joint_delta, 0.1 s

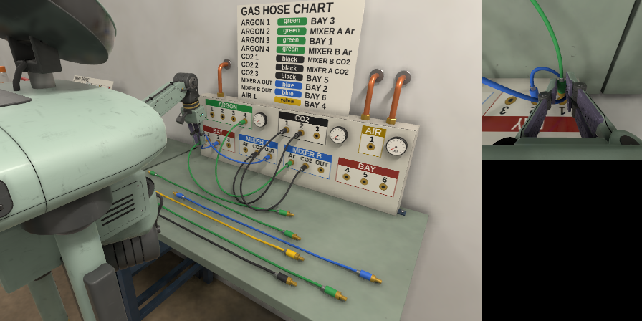R joints -63 101 75 55 -92 -96 6, 807 367 100, 22 -1 -98, 0 100 -1, 15. Torso joints 550. Base. Camera -8 -458 519, 73 55 -41, 60 -80 -1

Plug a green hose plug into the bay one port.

R512501501481503500513485 B500500500
